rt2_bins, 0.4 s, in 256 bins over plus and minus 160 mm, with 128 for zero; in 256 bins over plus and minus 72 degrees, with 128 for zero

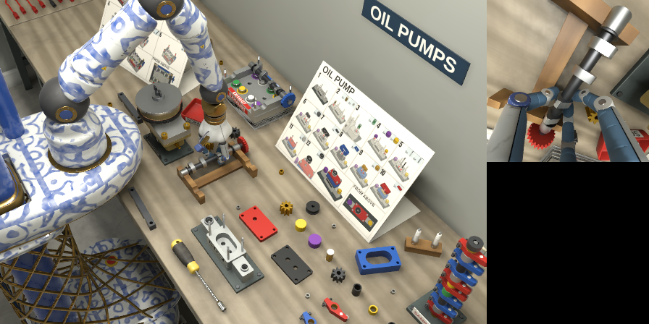R 414 -78 35, 0 0 -100, 0 100 0, 17, tips 0 -23 146, 10 7 147, -12 7 147. Base. Camera -128 -1040 1236, 37 56 -74, 84 -55 1

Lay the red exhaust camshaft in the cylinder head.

0 128 128 139 128 128 128 224 128 129 127 127 127 127 129 127 127 128 128 128
